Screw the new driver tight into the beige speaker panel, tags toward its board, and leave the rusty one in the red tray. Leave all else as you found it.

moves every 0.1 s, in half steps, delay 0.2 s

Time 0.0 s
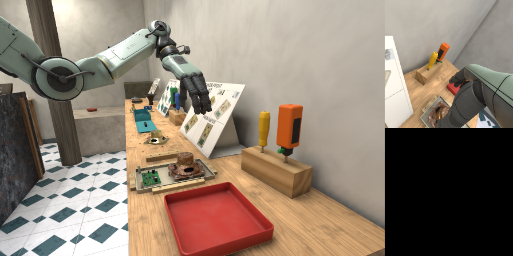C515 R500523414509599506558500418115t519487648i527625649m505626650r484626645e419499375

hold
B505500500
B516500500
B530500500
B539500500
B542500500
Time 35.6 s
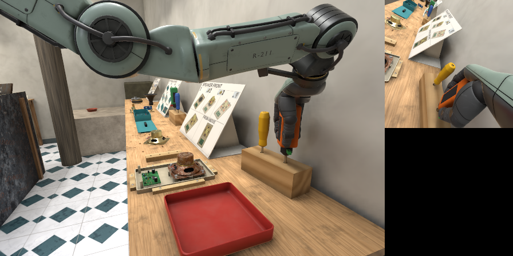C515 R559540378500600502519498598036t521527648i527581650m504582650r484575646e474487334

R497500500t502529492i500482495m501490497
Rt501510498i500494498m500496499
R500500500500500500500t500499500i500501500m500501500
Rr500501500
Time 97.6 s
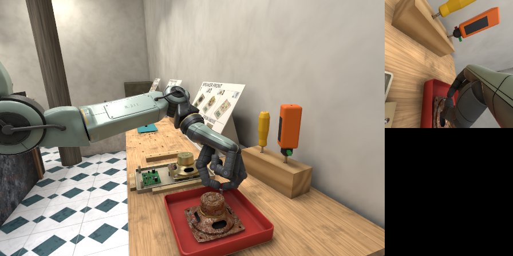C515 R516564356496586450596489473000t522545629i525567630m508553577r487550568e417518341

R490492529500464500500
R490494529500464500500
R490494529500466500500
R490498529500466500500
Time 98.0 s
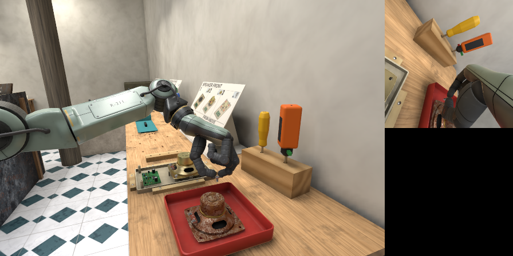C515 R514560363510586450599490501000t522545629i525567630m508554576r487552568e409521336

R490498529501464499500
R490498529503464500500
R491498527501466501500
R491500527500466500500
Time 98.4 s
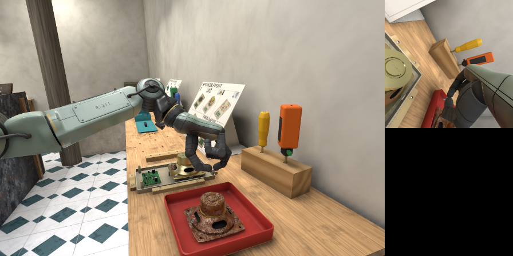C515 R512559370523586454595489528000t522545629i525567630m508554576r487552568e403522332

R491502527501464499500
R491502527503464500500
R491504527501464501500
R491504527500464500500
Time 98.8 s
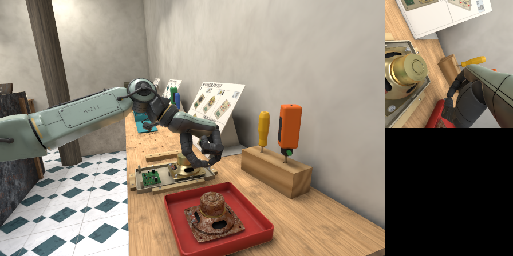C515 R511559376533586461586489550000t522545629i525567630m508554576r487552568e399523329

R491504527500466500500
R491506527501466501500
R491510527501464501500
R493512526501464501500
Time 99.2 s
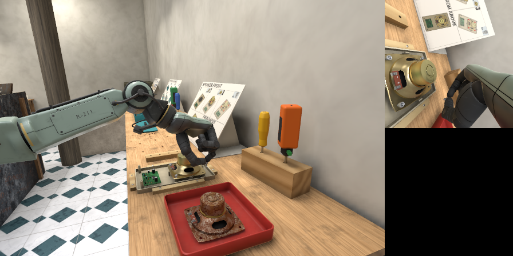C515 R509560384543586472567490573000t522545629i525567630m508554576r487552568e396523326

R493518526501466501500
R493524526503468500500
R495526517501478499500
R498524509500488500500
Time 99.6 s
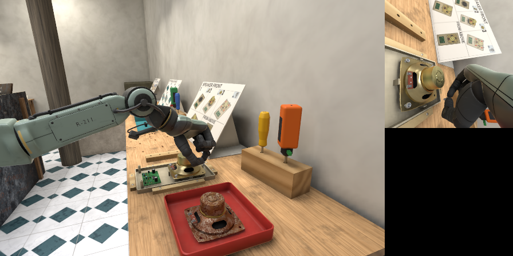C515 R508564390549586485546490588000t522545629i525567630m508554576r487552568e396523326

R500516503
hold
hold
hold
